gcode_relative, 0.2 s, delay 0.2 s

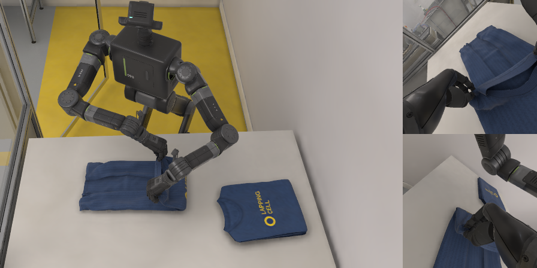R 298 227 903, -3 10 -99, -30 95 10, 0, tips 15 35 124, 21 50 125, 3 48 126, -13 47 122, -28 49 109. L 493 319 903, -5 9 -99, -46 88 10, 0, tips 15 -48 122, 25 -57 125, 3 -54 124, -13 -51 122, -27 -53 109. Base. Camera 1373 773 2465, -62 -21 -76, -40 91 8

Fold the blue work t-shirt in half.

T1 G91 G1 X3.7 Y-7.4 Z-0.2 A0.2 B-0.1 C-0.2 S0.0
T2 G91 G1 X3.6 Y-7.5 Z-0.3 A-0.1 B0.1 C0.5 S0.0
